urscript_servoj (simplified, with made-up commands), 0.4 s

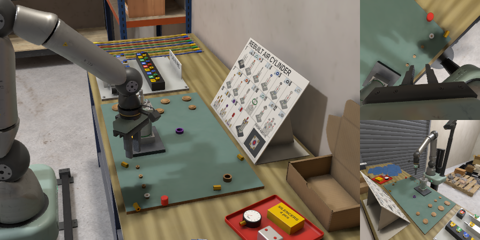R joints 8 2 14 130 0 49 51, 379 35 982, -1 0 -100, -71 -70 0, 29. Torso joints 487. Base. Camera 244 -1004 1667, 23 84 -49, 96 -26 -1
servoj([0.1362, 0.0274, 0.2413, 2.2697, -0.0052, 0.8505, 0.8979])
rq_move(188)
set_torso([0.487])
set_base([0.000, 0.000, 0.0000])

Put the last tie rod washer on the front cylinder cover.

servoj([0.2387, 0.1633, 0.1480, 2.2878, -0.0401, 0.6956, 0.7285])
